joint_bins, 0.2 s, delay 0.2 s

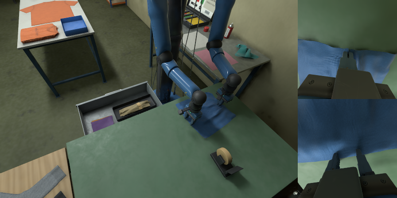R joints -14 15 74 0 -89 -89, 513 -109 171, 0 0 -100, 98 22 0, 45. L joints -11 4 88 0 -92 113, 455 146 171, 0 0 -100, 98 22 0, 3. Torso joints 798. Base. Camera 914 -516 1007, -59 20 -78, 30 95 2

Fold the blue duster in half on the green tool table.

128 128 128 128 128 128 106 128 128 128 128 128 128 15 128 128 128 128
